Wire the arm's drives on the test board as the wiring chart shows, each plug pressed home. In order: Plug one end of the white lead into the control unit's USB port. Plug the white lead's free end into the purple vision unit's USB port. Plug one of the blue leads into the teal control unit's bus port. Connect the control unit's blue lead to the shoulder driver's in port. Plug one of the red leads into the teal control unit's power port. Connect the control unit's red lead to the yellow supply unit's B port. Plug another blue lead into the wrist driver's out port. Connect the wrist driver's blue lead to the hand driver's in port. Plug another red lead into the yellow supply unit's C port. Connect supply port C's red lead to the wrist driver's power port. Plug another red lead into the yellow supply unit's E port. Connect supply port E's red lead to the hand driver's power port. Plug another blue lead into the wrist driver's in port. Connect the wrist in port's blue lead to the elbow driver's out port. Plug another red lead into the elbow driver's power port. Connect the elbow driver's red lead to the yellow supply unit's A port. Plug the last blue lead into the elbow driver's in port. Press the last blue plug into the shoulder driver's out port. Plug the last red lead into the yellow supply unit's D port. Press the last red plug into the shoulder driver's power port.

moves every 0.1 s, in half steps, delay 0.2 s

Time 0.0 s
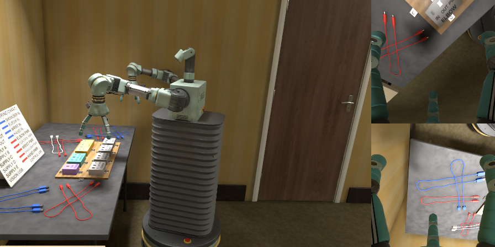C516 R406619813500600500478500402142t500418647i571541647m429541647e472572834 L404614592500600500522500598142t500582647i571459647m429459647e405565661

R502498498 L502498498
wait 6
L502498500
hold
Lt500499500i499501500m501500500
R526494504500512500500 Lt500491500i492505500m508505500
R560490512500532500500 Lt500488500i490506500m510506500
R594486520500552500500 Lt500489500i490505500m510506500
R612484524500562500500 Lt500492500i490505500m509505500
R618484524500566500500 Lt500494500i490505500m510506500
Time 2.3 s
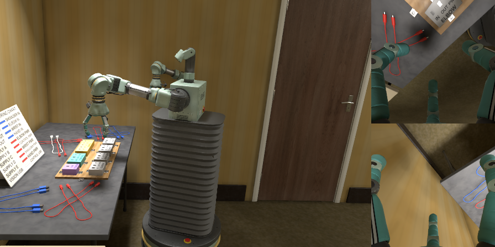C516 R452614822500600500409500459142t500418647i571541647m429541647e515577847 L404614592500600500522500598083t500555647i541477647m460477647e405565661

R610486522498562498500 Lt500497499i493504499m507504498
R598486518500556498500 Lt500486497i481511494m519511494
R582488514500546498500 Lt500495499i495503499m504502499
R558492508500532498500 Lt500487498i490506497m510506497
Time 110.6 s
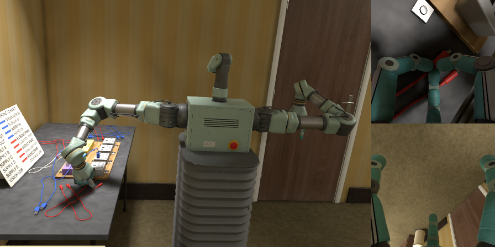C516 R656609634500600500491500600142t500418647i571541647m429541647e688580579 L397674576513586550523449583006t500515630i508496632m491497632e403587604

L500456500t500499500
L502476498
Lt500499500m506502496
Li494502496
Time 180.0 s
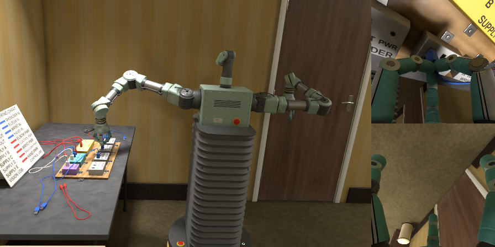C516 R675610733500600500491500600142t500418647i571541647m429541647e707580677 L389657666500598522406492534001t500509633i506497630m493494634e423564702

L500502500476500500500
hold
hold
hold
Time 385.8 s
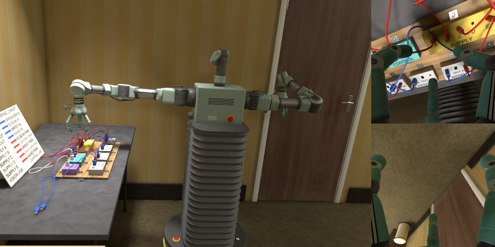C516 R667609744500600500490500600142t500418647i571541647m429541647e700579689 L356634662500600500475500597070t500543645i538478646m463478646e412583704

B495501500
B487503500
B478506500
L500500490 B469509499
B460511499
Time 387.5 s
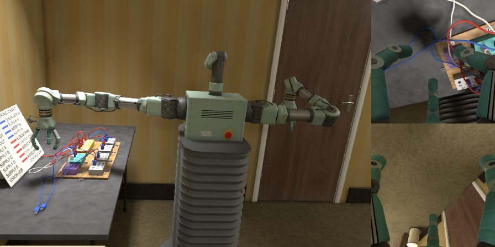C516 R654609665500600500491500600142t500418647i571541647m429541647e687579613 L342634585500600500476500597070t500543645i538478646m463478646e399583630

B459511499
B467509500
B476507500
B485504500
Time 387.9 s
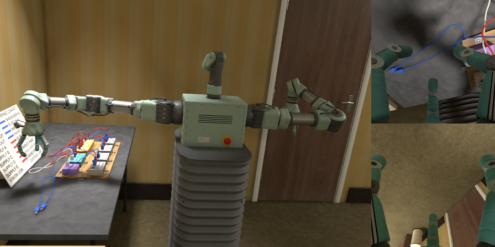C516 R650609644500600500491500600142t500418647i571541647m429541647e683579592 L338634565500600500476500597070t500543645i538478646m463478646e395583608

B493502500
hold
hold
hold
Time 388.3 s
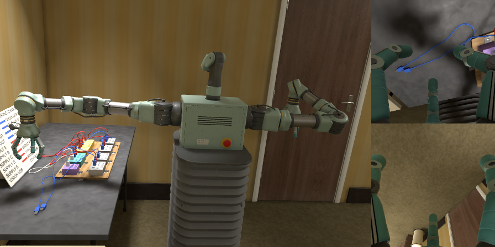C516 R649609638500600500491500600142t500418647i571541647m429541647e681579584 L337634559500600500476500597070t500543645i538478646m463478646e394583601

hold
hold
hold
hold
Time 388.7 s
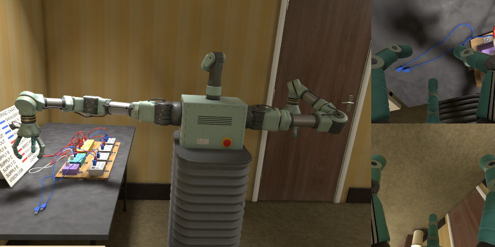C516 R649610639500600500491500600142t500418647i571541647m429541647e681579584 L337634560500600500476500597070t500543645i538478646m463478646e394583601

hold
L522496474494482498500
L546496448486464496500
L564498424478448496500
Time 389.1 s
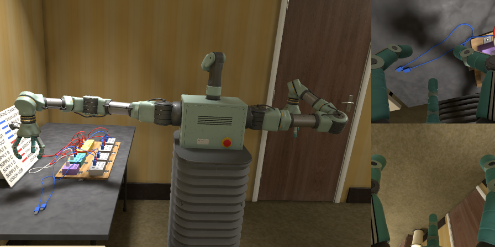C516 R649609639500600500491500600142t500418647i571541647m429541647e681579584 L338634560500600500475500597070t500543645i538478646m463478646e394583601

L572498416474440496500
L576498410472436498500
L578500412470434500500
L576512414468436504500
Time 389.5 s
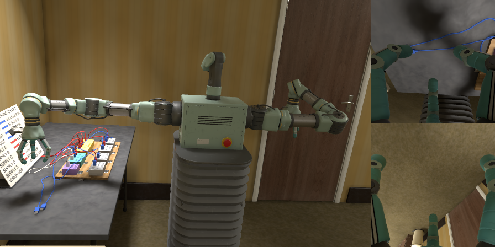C516 R649609639500600500491500600142t500418647i571541647m429541647e681579584 L349634546504599487445513583070t500543645i538478646m463478646e394586603

L570530420468438506500e508556502
L558558434466438508500
L542582450466440510500
L524596472468446512500
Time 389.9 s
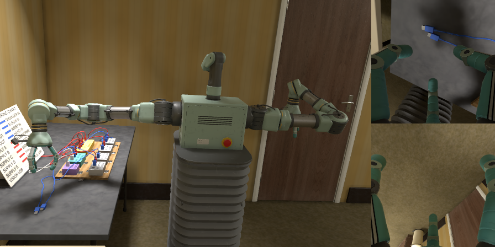C516 R650610639500600500491500600142t500418647i571541647m429541647e681579584 L362638530510595471417524550070t500543645i538478646m463478646e395593603

L510594488472454512500
L502582498482472508500
L500566500
L500540498
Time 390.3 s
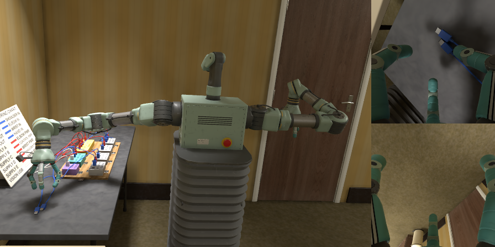C516 R649609639500600500491500600142t500418647i571541647m429541647e681580584 L367655524515589457404524515070t500543645i538478646m463478646e398605605

L500516498500500500500
L500502500
hold
hold
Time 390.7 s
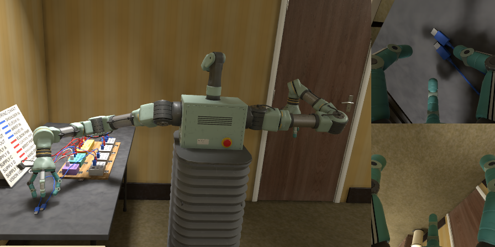C516 R649609639500600500491500600142t500418647i571541647m429541647e681580584 L367662524516588456404523512070t500543645i538478646m463478646e400610605

hold
hold
L500498498
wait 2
L478504492496502512500
L456512486492504524500
L446518484490506528500e510532494
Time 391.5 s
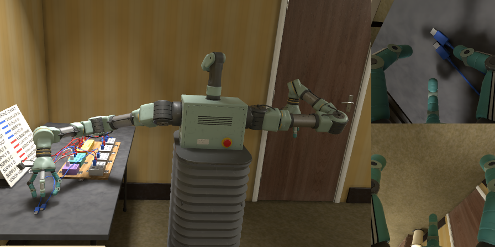C516 R650609639500600500491500600142t500418647i571541647m429541647e681579584 L367662525516588456404523512070t500543645i538478646m463478646e400610605

L454520484490504526500
L468522488
L480526492498502508500
L490524496
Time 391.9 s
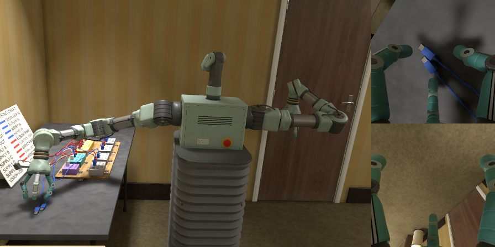C516 R649609639500600500491500600142t500418647i571541647m429541647e681579584 L358665522502587451401510514070t500543645i538478646m463478646e401614604

L498520498
L510512502
L522504506
L528498508
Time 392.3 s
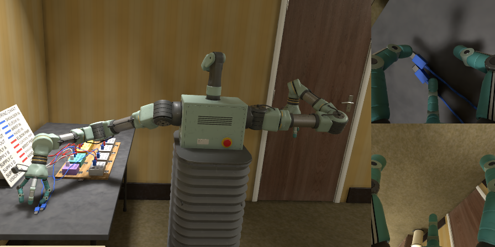C516 R649609639500600500491500600142t500418647i571541647m429541647e681579584 L355669521498587450401506514070t500543645i538478646m463478646e402617603

L528498508t500496496i496502495m504502495
L520500504t500492492i489506487m510506487
L512500498t500489488i490506488m510506488
L504502494502500496500t500489491i491505492m509505492
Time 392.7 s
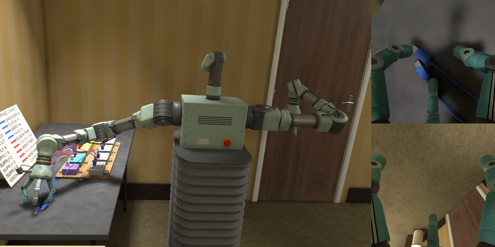C516 R650610639500600500491500600142t500418647i571541647m429541647e681579584 L359670523498587450401506514068t500541644i536479645m464479645e404618606

L502504492502500492500i492505497m509505497
L500506492504500488500i495503499m505503499
L498506492504500486500t500498500i495503500m504503500
L498506492504500486500t500495500i496502500m504502500
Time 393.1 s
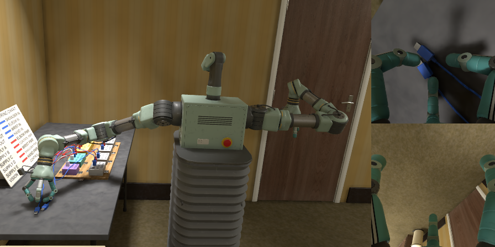C516 R650610639500600500491500600142t500418647i571541647m429541647e681579584 L361671522500587451401508515039t500528633i524486633m476486633e404618606

L500506494506500486500t500493500
L500506492506500486500t500497499i498501499m502501499
L500506492506500486500t500499500i499501500m501501500
L500506492504500490500t500500499i498501499m502501499
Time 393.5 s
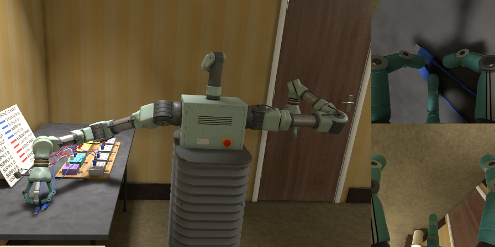C516 R650609639500600500491500600142t500418647i571541647m429541647e681579584 L360672521508588453402516515028t500523633i518489633m482489632e401616602

L502506494502500494500t500498499i496503498m504503498
L502506494t500499500i499500500m500501500
L504506494t500498499i497502499m502501499
L504506494t500499501i502499501m498499502
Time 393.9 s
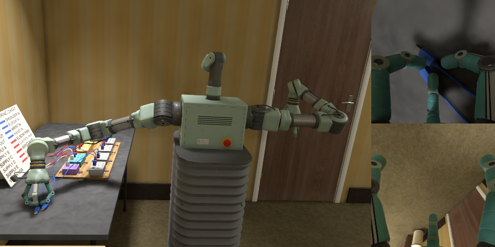C516 R649609639500600500491500600142t500418647i571541647m429541647e681579584 L361674520514588455404523515023t500521632i516491632m484491631e399615598

L504508494i502499501m497498503
L502510496t500500501
L500512496
L500508498
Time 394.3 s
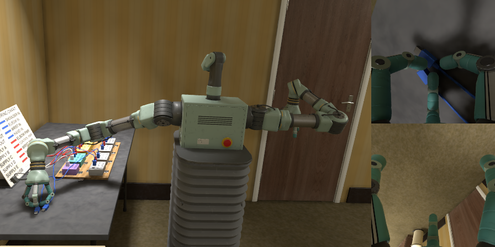C516 R650610639500600500491500600142t500418647i571541647m429541647e681579584 L361675520514588456404523515022t500520632i516491632m484491631e399615597

L502506498
hold
hold
L500504500
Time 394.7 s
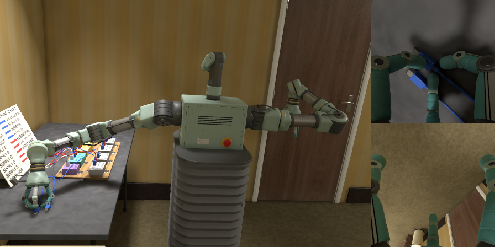C516 R650610639500600500491500600142t500418647i571541647m429541647e681579584 L361676519514588455404523515023t500520632i517490632m483490632e400616596

Lt500495500i496502500m503502500
hold
Lm503503500
Lt500496500i496502500m504503500
Li496502500m504502500
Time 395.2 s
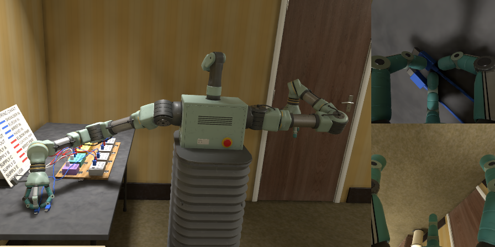C516 R650610639500600500491500600142t500418647i571541647m429541647e681579584 L361676519514588455404523515018t500516632i516491632m485491632e400616596

Lt500496500m504502500
Lt500496500i495503500m500499500
Lt500501501m499500500
Lt500501500
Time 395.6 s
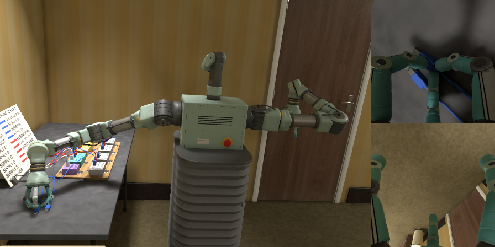C516 R650610639500600500491500600142t500418647i571541647m429541647e681579584 L361676519514588455404523515013t500512632i515491633m488493633e400616596

Lt500498498i498502498m503502498
Lt500496498i495503497m506503497
Lt500496498
Li496502498m505504497
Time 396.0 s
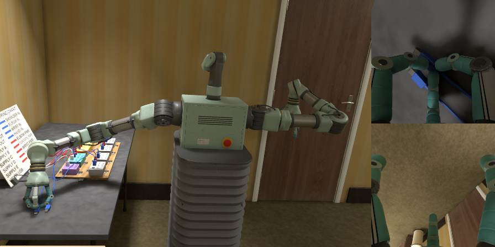C516 R650610639500600500491500600142t500418647i571541647m429541647e681579584 L361676519514588455404523515012t500512633i514492632m488493633e400616596

L500502500
L500498500i498501500
L500490498
L502480498t500497498i498502500
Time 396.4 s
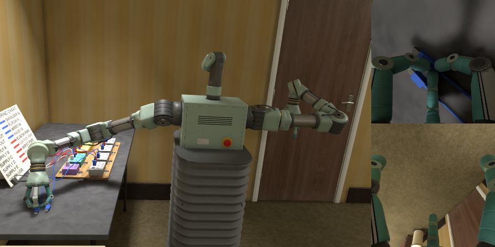C516 R650610639500600500491500600142t500418647i571541647m429541647e681579584 L361676519514588455404523515009t500511632i512493630m490494632e400616596

L502468498t500498499i499501500m502501498
L502454498m502501499
L500440498
L500446498t500498499i499500500
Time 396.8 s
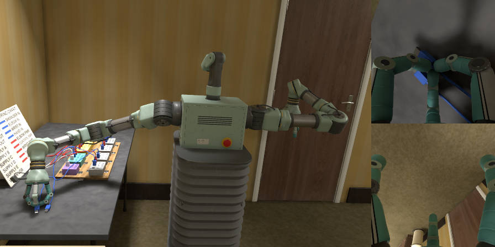C516 R649609639500600500491500600142t500418647i571541647m429541647e681579584 L361673519514588455404523515006t500510632i511494631m490494632e399615597

L500466498
hold
L502496498
hold
